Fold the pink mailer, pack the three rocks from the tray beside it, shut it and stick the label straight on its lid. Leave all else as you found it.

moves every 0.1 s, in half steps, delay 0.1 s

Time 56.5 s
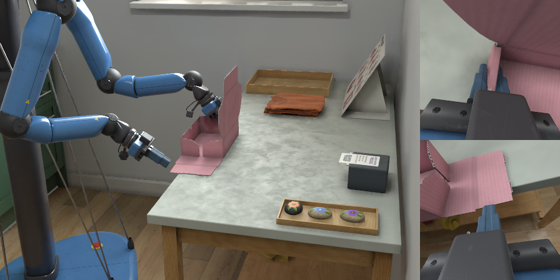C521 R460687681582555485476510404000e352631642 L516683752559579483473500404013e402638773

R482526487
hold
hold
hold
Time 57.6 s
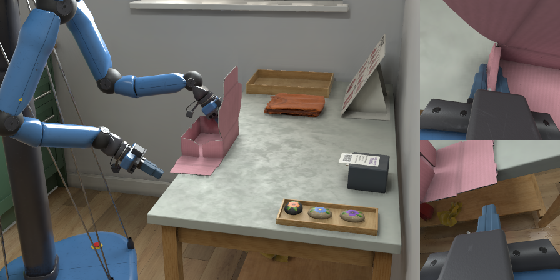C521 R456693679583554488479512403000e349629641 L516683752558579483473500404013e402638773

R538512491500498500500
R545508489
R542500489
R536486490500500503500
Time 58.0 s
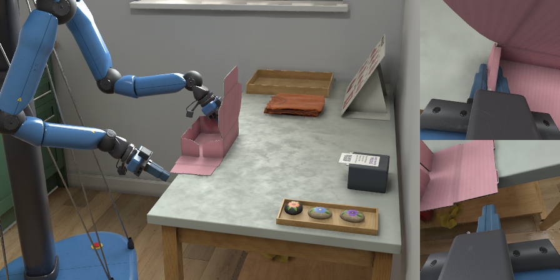C521 R462695677583554489479512403000e348631651 L516683752559579483473500404013e402638773

R526472492503498506500
R519462493506498505500
R514454496506498505500
R511448502509496508500
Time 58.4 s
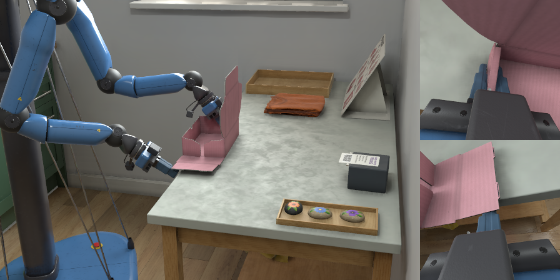C521 R469690675582557491480513403000e347632660 L516683753559579484474499403013e402638773

R507446507511494512500
R509444514514494515500
R512444522514494518500
R516444530514492518500
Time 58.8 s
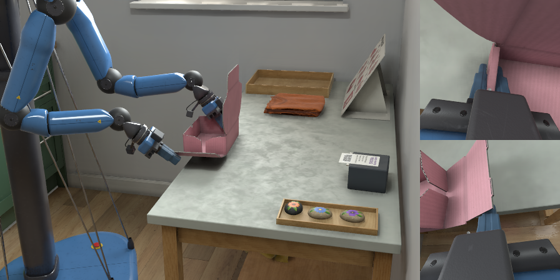C521 R471678676576564499482520404000e347633665 L516683752558580483475498403014e402638773

R516448536515492519500
R516454539512494522500
R519460544511494524514
R521464548510496525509
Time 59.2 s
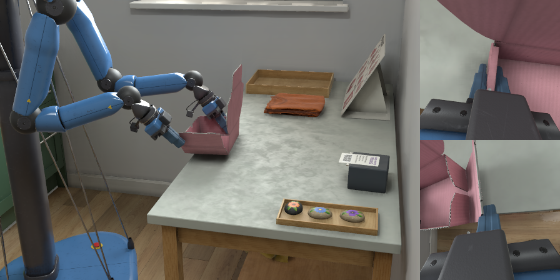C521 R474667684566575510483527405000e357637667 L516683753558580484475499403014e402638773

R521468551507496525524
R523478555504496528500
R524490557500498530534
R523500555496500529500
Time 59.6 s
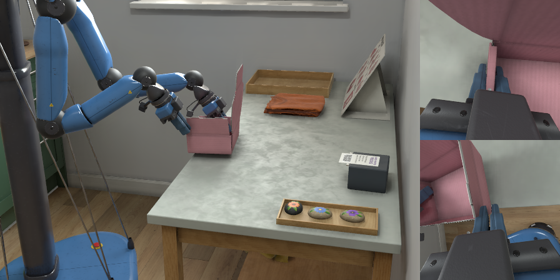C521 R478661695550585517482529406007e377642669 L516684753557581485477499403015e403637773

R521508554493500526540
R519518547488502519540
R517530529481506512536
R512546511475506507500 L494498497501504496493
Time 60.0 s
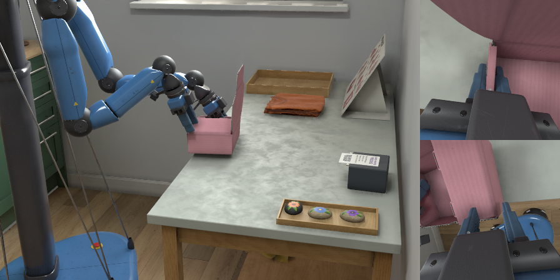C521 R483662705535593510477518404049e395643674 L516683753558580484475500403014e403637773

R516552503472506501509 L499500499500502497493
R527540494480504493500 L499500499499502499493
R539526487489502485500
R547514481493502475500 L499500499500504500500
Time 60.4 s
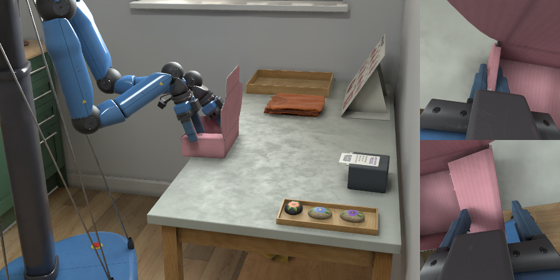C521 R487672706534594491474501404072e399642677 L516683753559579484474500404013e402638773

R550504480491500468500 L500500497501506499500
R549500482491500468500 L501500499500508497500
R545498486491500471500 L500500500
R528500490493500481500 L499500501499506499500
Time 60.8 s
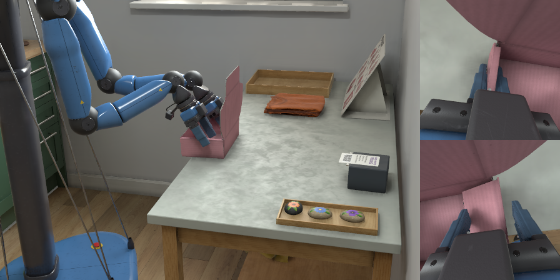C521 R497673702552584486473500404072e397642676 L516683752558580483472500404013e402638773

hold
R501500499 L500500500
L500500500
R501504499500502500464
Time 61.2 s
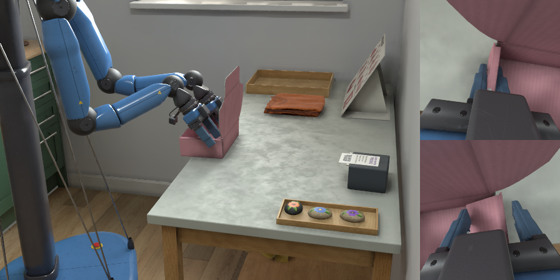C521 R501673701559579484474500404072e396642675 L515683752558580482471500404013e402638773

R500518500
R499532499500502500500 L500500500500502497500
R495540493 L501500501500500497500
R495538488499502501472 L500500503499500499514
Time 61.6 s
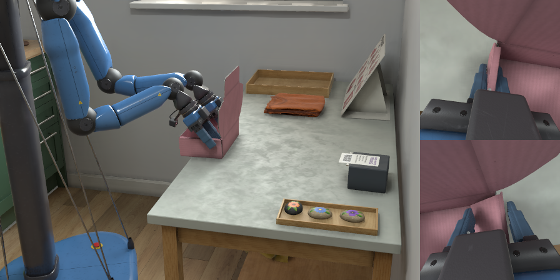C521 R501676701559579484473501404050e396642675 L515683752558580482470500405013e402638774

R495524488 L501500501500500497513
R495510488 L501500499500500497500
hold
hold
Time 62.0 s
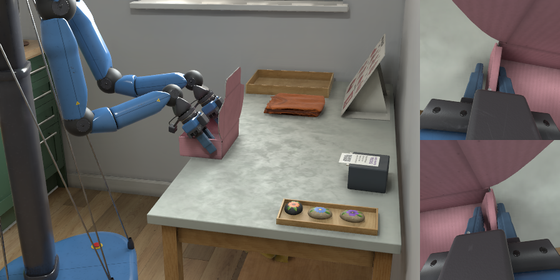C521 R500680699560579484472502404025e394643674 L515683752558580483471500404027e402637773

R498508493496502502496
R500508494496502502490
hold
R500510494494500503490
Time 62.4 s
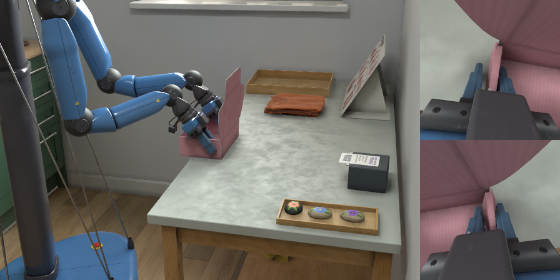C521 R500680699560578485472503404022e393643674 L515683752558579482471500404026e402638774

R500510494494502503490
R501500501500500500490 L504502498
R501502501499500501490 L503500500500500500500
R501502499496500502491
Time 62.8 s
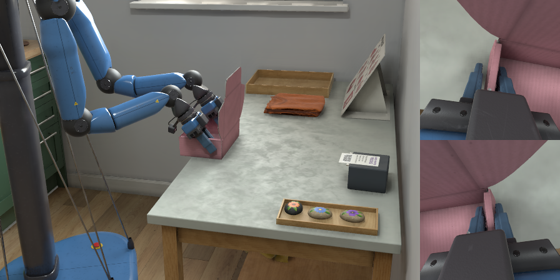C521 R500680699561578487473505404018e393643673 L515683752558580482471500404026e402638774

R501502499496500502491 L503500500
R499502499496502502491
R499502499496502502515
R500502500496500502508 L499488501
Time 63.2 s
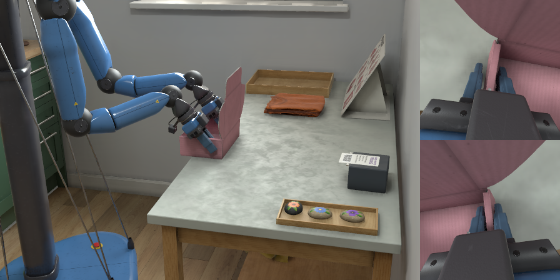C521 R500680699561578487472505404017e393643673 L515683752558580482471500404026e402638773

L496468502
R497504497494502503500 L493450502
R491506495489506506503 L489436503
R490506496489506503500 L489438503
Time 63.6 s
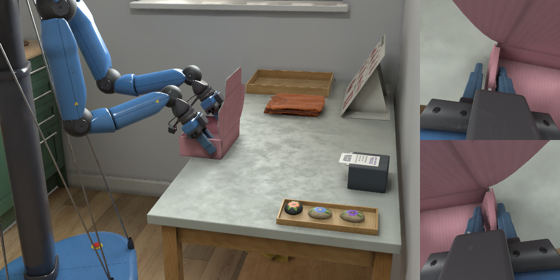C521 R500681699560579485472503404025e393643673 L514677753558580482471500404026e402638774

R492506500493504502497 L492448503
R493508499 L496466502
hold
hold
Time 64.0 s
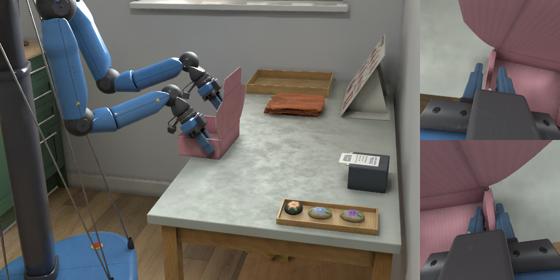C521 R499681699558578479469498405022e394643674 L512665753558580482471500404026e402638774

R497508497500500503490
R497508497500500503490
R499508499497500503491
R499508499496500502492
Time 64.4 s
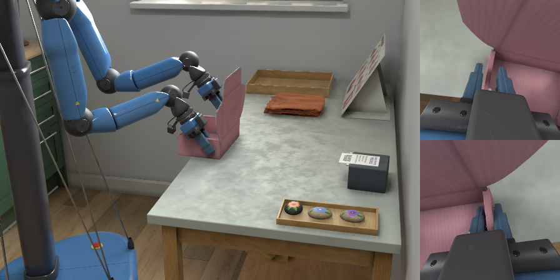C521 R499681699559579481469500405017e394643674 L512665753558580482471500404026e402638774

R499508499494500503492
R498510496485500505492
R497510494474498508500
R498510493469498510500
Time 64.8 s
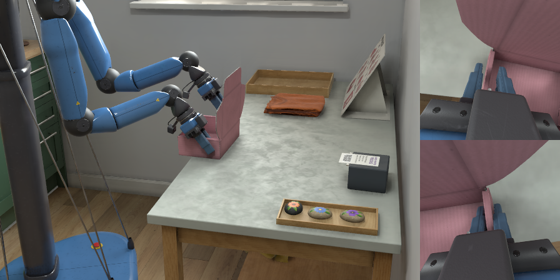C521 R498681698557579478468496405015e394643674 L512665753558580482471500404026e402638774

R500512494469500510500
R497512494478500507492
R498512496486500506491
R500512494489502503491
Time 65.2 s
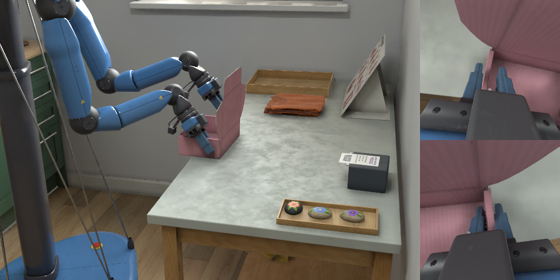C521 R498681698555577468470482406019e398642677 L512665753558580482471500404026e402638774

R500514494489502503491
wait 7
L504500498
L506502497
hold
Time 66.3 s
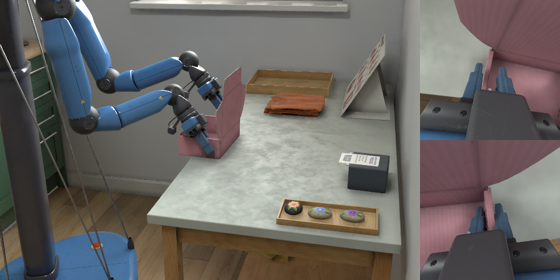C521 R498681698555577467470482406019e398642677 L513665753558580482471500404026e402638774

hold
hold
R497518497493506505506
R496524499497508503500
R497530500501506501500
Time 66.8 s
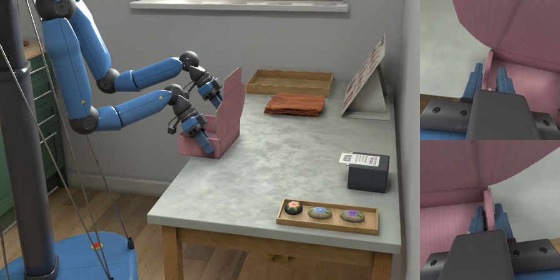C521 R498681698554577467469482407019e398642677 L513665753558580482471500404026e402638774

R499532501504504501500
R499532501506502500500
R500530500504502498500
R500528500503502497506 L504502501
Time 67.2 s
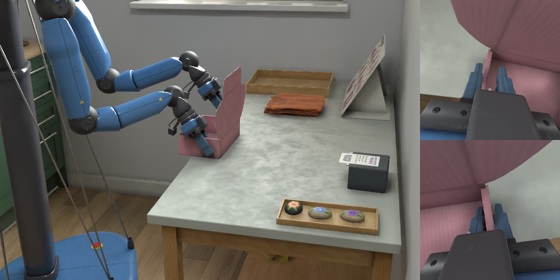C521 R498684698554579471466489407018e397642676 L513665753558579482471500404026e402638774

R503522500501500496500
R503516500503500494506
R503506500502500491500
R503502500504500493506
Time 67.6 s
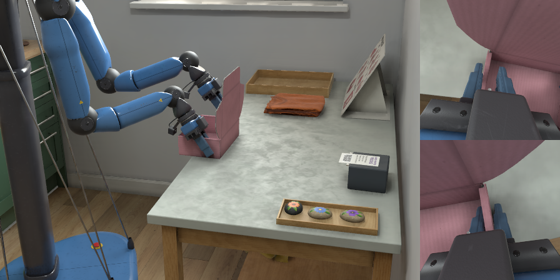C521 R498684699553581474466493406016e397642676 L513665753558580482471500404026e402638774

R503498500507500493500
R504496498503500494506
R501498499
R501500499499500499506
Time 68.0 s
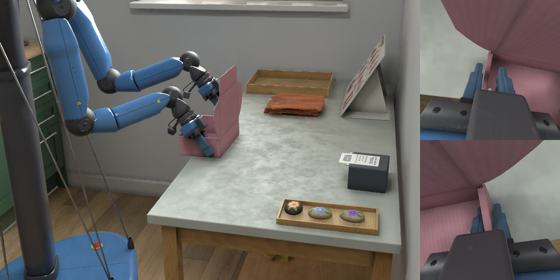C521 R498684699556580478466498406015e395643675 L513665753558580482471500404026e402638774

hold
R500500500499500499490 L496496502
L476476505
R500498497 L460458512
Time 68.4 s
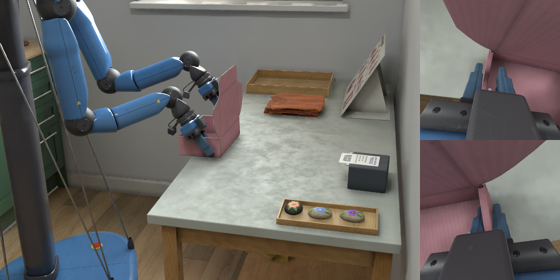C521 R498683699557579478466499406013e394643674 L513665753558580482471500404026e402638774

R504488487 L469470510
R509478475
R518482457500498500500
R525494436500496500500 L501502499
